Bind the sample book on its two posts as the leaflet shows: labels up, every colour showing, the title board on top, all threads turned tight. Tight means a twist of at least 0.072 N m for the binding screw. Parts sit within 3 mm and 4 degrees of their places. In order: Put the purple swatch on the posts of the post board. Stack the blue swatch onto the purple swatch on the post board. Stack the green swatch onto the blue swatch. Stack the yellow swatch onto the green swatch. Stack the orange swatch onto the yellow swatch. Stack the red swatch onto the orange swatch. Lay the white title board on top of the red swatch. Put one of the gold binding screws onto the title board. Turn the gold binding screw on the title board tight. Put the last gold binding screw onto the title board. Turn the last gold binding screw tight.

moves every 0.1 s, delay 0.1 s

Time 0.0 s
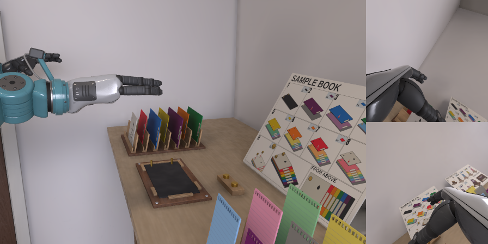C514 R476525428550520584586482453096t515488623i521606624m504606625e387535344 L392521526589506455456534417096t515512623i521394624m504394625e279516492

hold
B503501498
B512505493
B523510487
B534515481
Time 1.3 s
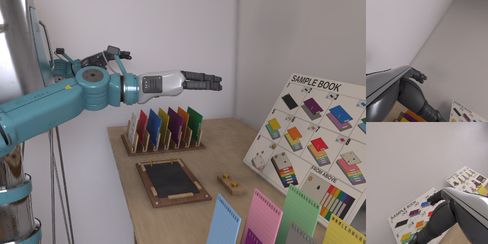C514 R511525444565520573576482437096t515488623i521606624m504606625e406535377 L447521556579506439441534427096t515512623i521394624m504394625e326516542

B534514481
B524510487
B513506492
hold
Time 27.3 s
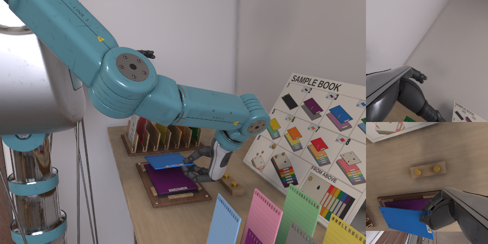C514 R505575452422524558516597482000t517541623i522552625m505552625e477517395 L463521563575506435437534430096t515512623i521394624m504394625e345516559

R500506500
R500506501
R500505501
R500504501
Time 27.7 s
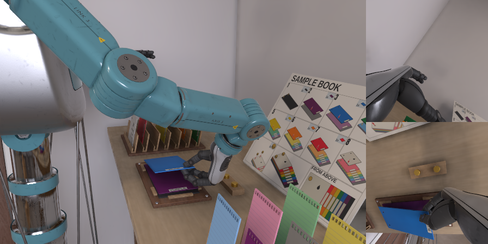C514 R505578452422524558516597482000t517541623i522552625m505552625e477517397 L463521563575506434437534430096t515512623i521394624m504394625e345516559

R500505501501500500500
R500506500502500500500
R500504499
R500502499
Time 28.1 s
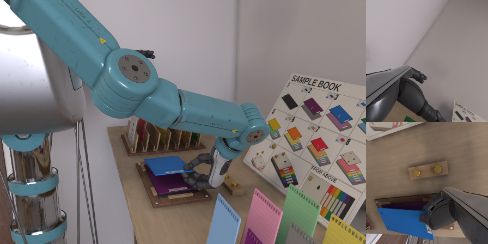C514 R505580452422523558516597483000t517541623i522552625m505551625e477518398 L463521563575506434437534430096t515512623i521394624m504394625e345516559

hold
Rt501533482m500489493
hold
hold
Rm502490494
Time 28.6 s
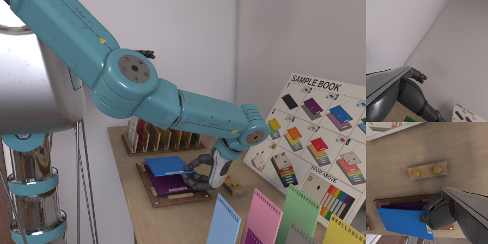C514 R505580452422523558516597483000t516541623i522552625m503552625e477518398 L463521563575506435437534430096t515512623i521394624m504394625e345516559

hold
hold
hold
R501500499m501488494
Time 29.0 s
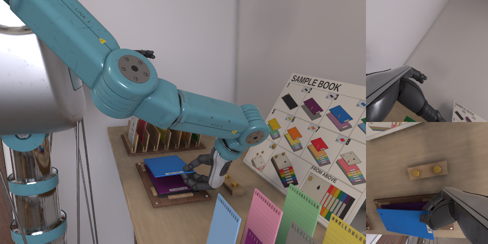C514 R505580452422523558516597483000t516541623i522552625m504552625e477518398 L463521563575506434437534430096t515512623i521394624m504394625e345516559

R501500498
R501500499
R500500501m500487492
R500500502
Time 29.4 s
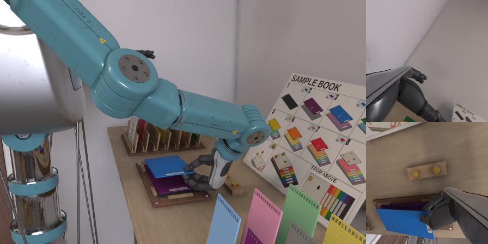C514 R505580451422523558516597483000t516541623i522552625m505552625e477517398 L463521563575506434437534430096t515512623i521394624m504394625e345516559

hold
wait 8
R500500499
R501500499
R501500500
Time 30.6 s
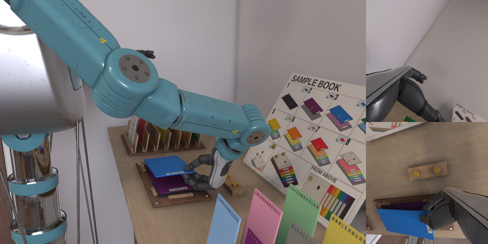C514 R505580452422523558516597483000t516541623i522552625m505552625e477517398 L463521563575506434437534430096t515512623i521394624m504394625e345516559

R501500502
R500500502
R499500502
hold
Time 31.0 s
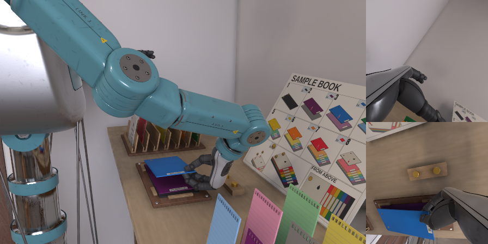C514 R505580452422523558516597483000t516541623i522552625m505552625e478517399 L463521563575506434437534430096t515512623i521394624m504394625e345516559

R498500501
R498500500
hold
R499501499
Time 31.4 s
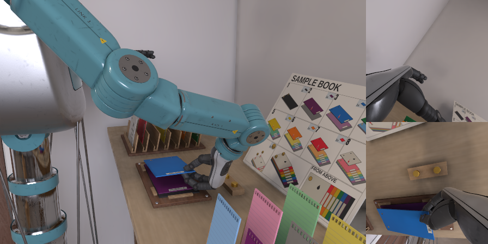C514 R505580452422523558516597483000t516541623i522552625m505552625e477517398 L463521563575506434437534430096t515512623i521394624m504394625e345516559

R500501499
R501500499
R501500501
R500500502
hold
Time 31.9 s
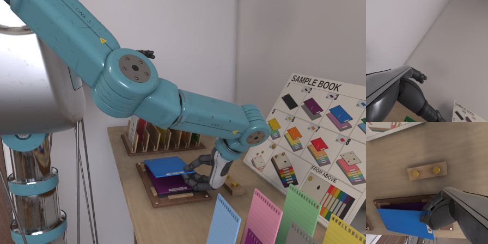C514 R505580452422523558516597483000t516541623i522552625m505552625e477517398 L463521563575506434437534430096t515512623i521394624m504394625e345516559

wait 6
R500500500
R500500499
R501500499
R501500500
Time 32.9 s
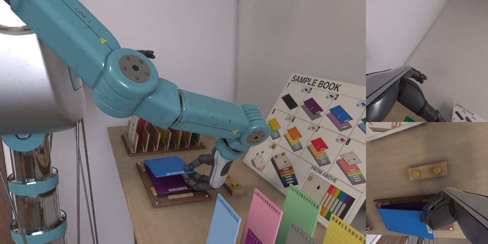C514 R505580452422523558516597483000t516541623i522552625m505552625e477517398 L463521563575506435437534430096t515512623i521394624m504394625e345516559

R501500502
R500500503
R499500503
R498500502
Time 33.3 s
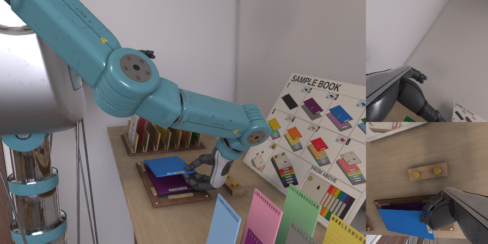C514 R506580452422523558516597483000t516541623i522552625m505552625e478517399 L463521563575506434437534430096t515512623i521394624m504394625e345516559

R497500501501500501500
hold
R498501500
R499500499
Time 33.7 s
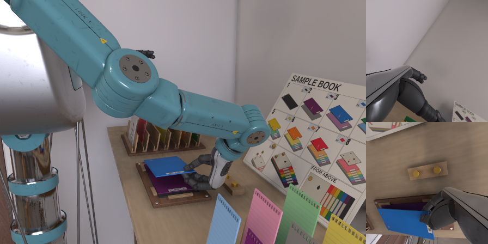C514 R505580452422522558516597484000t516541623i522552625m505552625e477517399 L463521563575506435437534430096t515512623i521394624m504394625e345516559

R500500499
hold
R501500501
R500500503
